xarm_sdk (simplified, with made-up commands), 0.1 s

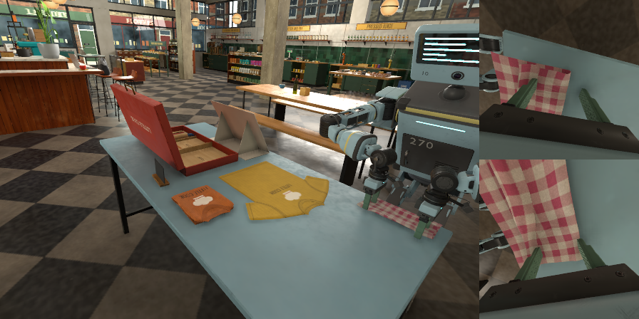R 464 -76 14, 0 1 -100, 100 1 0, 69. L 480 120 14, 0 0 -100, 100 1 0, 82. Base. Camera 1462 234 588, -59 -69 -41, -77 64 4
right.set_servo_cartesian([464.4, -76.3, 14.0, 179.9, -0.4, 90.4])
right.set_gripper_position(532)
left.set_servo_cartesian([480.2, 119.7, 13.9, -179.9, -0.2, 90.4])
left.set_gripper_position(634)
base.move(0.0, 0.0, 0.0)

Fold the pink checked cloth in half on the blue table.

right.set_servo_cartesian([460.2, -77.0, 13.0, 179.8, -0.4, 90.3])
right.set_gripper_position(560)
left.set_servo_cartesian([475.8, 119.9, 11.9, -180.0, -0.3, 90.4])
left.set_gripper_position(666)
